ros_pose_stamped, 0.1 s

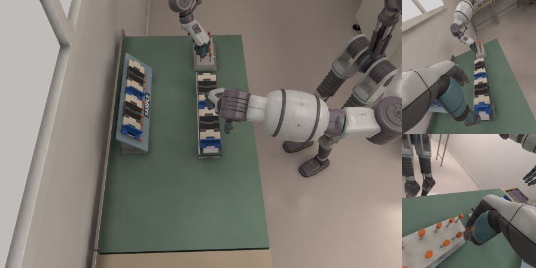R 667 -332 99, 0 0 -100, -21 98 0, 0, tips 21 44 153, 25 71 155, 9 55 90. L 801 126 268, 0 0 -100, 3 100 0, 94, tips 21 0 153, 30 -115 155, 6 -115 155. Base. Camera 1166 728 1282, -23 -47 -85, -91 42 1
right_pose: {position: {x: 0.6668, y: -0.3323, z: 0.0992}, orientation: {x: 0.107, y: -0.994, z: 0.001, w: 0.002}}
right_gripper: {position: 0.0000}
right_thumb: {thumb_x: 0.0211, thumb_y: 0.0439, thumb_z: 0.1530}
right_index: {index_x: 0.0248, index_y: 0.0707, index_z: 0.1550}
right_middle: {middle_x: 0.0086, middle_y: 0.0545, middle_z: 0.0902}
left_pose: {position: {x: 0.8006, y: 0.1259, z: 0.2679}, orientation: {x: 0.014, y: 1.000, z: 0.001, w: 0.000}}
left_gripper: {position: 0.0943}
left_thumb: {thumb_x: 0.0214, thumb_y: -0.0001, thumb_z: 0.1531}
left_index: {index_x: 0.0295, index_y: -0.1148, index_z: 0.1547}
left_middle: {middle_x: 0.0055, middle_y: -0.1149, middle_z: 0.1546}
base: {forward: 0.0000, left: 0.0000, turn_left: 0.000}

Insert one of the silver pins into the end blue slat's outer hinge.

right_pose: {position: {x: 0.6668, y: -0.3324, z: 0.0998}, orientation: {x: 0.107, y: -0.994, z: 0.001, w: 0.002}}
right_thumb: {thumb_x: 0.0231, thumb_y: 0.0593, thumb_z: 0.1485}
right_index: {index_x: 0.0272, index_y: 0.0558, index_z: 0.1499}
right_middle: {middle_x: 0.0086, middle_y: 0.0545, middle_z: 0.0862}
left_pose: {position: {x: 0.8006, y: 0.1260, z: 0.2683}, orientation: {x: 0.013, y: 1.000, z: 0.000, w: 0.000}}
left_gripper: {position: 0.0946}
left_thumb: {thumb_x: 0.0215, thumb_y: -0.0001, thumb_z: 0.1530}
left_middle: {middle_x: 0.0056, middle_y: -0.1155, middle_z: 0.1546}
base: {forward: 0.0001, left: 0.0002, turn_left: 0.000}
